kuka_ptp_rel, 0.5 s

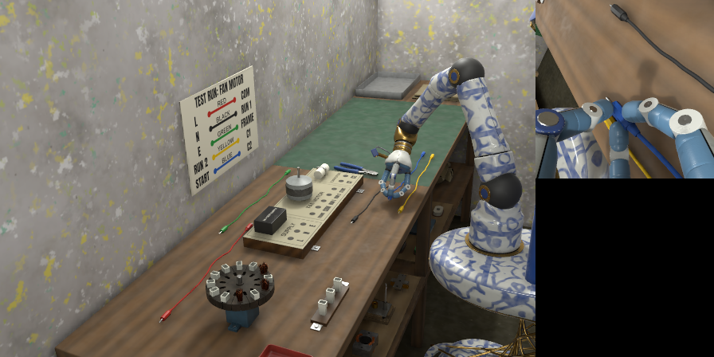R joints 44 26 6 114 35 77 28, 385 -76 42, 0 74 -67, 9 -67 -74, 13, tips 0 -21 146, 11 0 143, -11 0 143. Torso joints 404. Base. Camera -46 1562 866, 43 -80 -41, -89 -45 -6

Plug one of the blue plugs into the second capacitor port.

PTP_REL {A1 -3.15, A2 -10.89, A3 2.71, A4 -2.70, A5 -7.78, A6 -6.68, A7 -12.29}
GRIP(10.7)
